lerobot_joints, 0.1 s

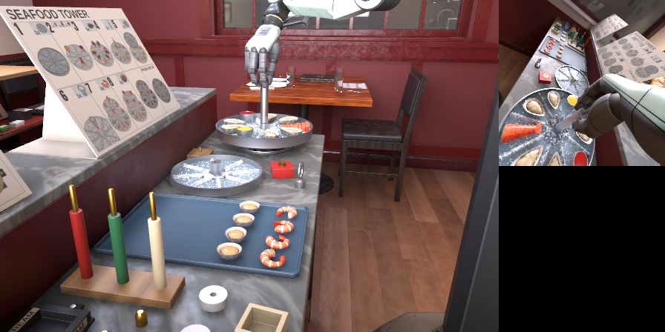R joints 80 52 41 36 -102 -101, 302 -606 210, 0 0 -100, 90 43 0, 20, tips 20 36 149, 31 75 151, 8 77 150, -13 48 80. Torso joints 782. Base. Camera 959 430 404, -47 -81 -36, -86 50 0
{"j1.pos": 80.0, "j2.pos": 52.0, "j3.pos": 41.4, "j4.pos": 36.4, "j5.pos": -102.1, "j6.pos": -100.7, "grip.pos": 18, "thumb_x.pos": 19.9, "thumb_y.pos": 36.3, "thumb_z.pos": 148.9, "index_x.pos": 31.4, "index_y.pos": 74.8, "index_z.pos": 150.6, "middle_x.pos": 8.2, "middle_y.pos": 76.5, "middle_z.pos": 150.1, "ring_x.pos": -13.3, "ring_y.pos": 48.2, "ring_z.pos": 79.7, "t1.pos": 782.5, "forward.pos": 0.0, "left.pos": 0.0, "turn_left.pos": 0.0}

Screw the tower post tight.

{"j1.pos": 80.0, "j2.pos": 52.1, "j3.pos": 41.3, "j4.pos": 36.3, "j5.pos": -102.0, "j6.pos": -100.7, "grip.pos": 14, "thumb_x.pos": 19.0, "thumb_y.pos": 42.2, "thumb_z.pos": 149.0, "index_x.pos": 31.2, "index_y.pos": 76.3, "index_z.pos": 149.8, "middle_x.pos": 8.2, "middle_y.pos": 76.9, "middle_z.pos": 150.1, "ring_x.pos": -13.3, "ring_y.pos": 48.2, "ring_z.pos": 79.9, "t1.pos": 782.5, "forward.pos": 0.0, "left.pos": 0.0, "turn_left.pos": 0.0}
